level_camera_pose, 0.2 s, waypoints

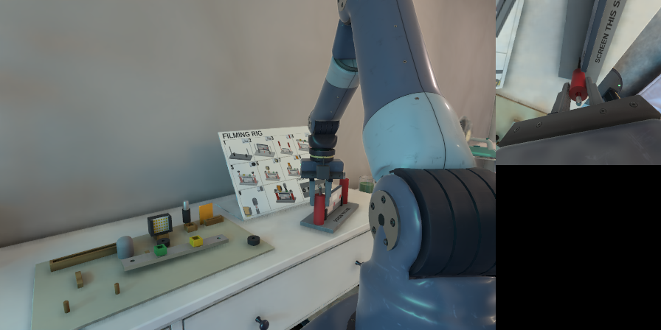R 200 268 743, 0 100 1, 99 0 -12, 30. Base. Camera 1263, 0 21 98, 100 1 0
R550567436500600501599500488030 B500500500

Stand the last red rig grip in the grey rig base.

R550567436500600501599501488042
